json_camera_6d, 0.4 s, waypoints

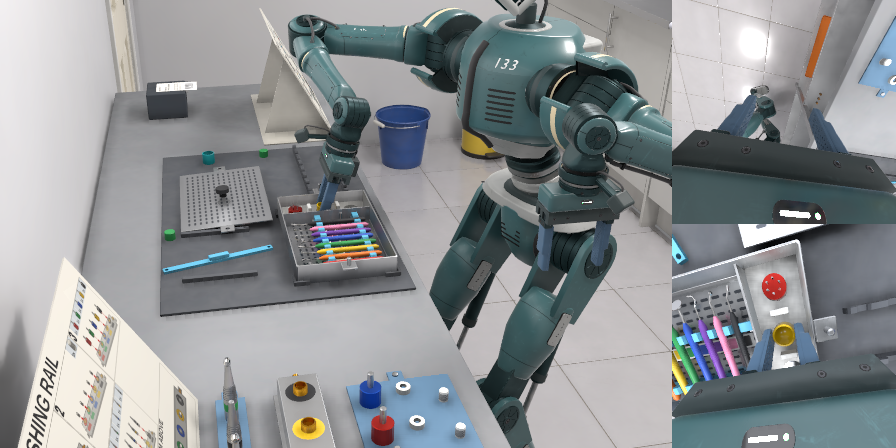R -26 -43 1710, -27 88 40, -18 -45 87, 29. L 357 53 1226, 1 89 46, -99 8 -14, 75. Base. Camera 785, -1 -89 -46
{"right": {"position": [-0.026, -0.043, 1.710], "rotation": [-0.945, -0.168, -0.282, -0.180, -0.452, 0.874], "gripper": 0.029}, "left": {"position": [0.357, 0.053, 1.226], "rotation": [0.161, 0.453, -0.877, -0.987, 0.081, -0.140], "gripper": 0.075}, "base": [0.000, 0.000, 0.000]}

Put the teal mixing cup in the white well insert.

{"right": {"position": [-0.026, -0.047, 1.709], "rotation": [-0.946, -0.176, -0.272, -0.169, -0.448, 0.878], "gripper": 0.044}, "left": {"position": [0.357, 0.052, 1.226], "rotation": [0.175, 0.452, -0.874, -0.984, 0.091, -0.150], "gripper": 0.075}, "base": [0.000, 0.000, 0.000]}
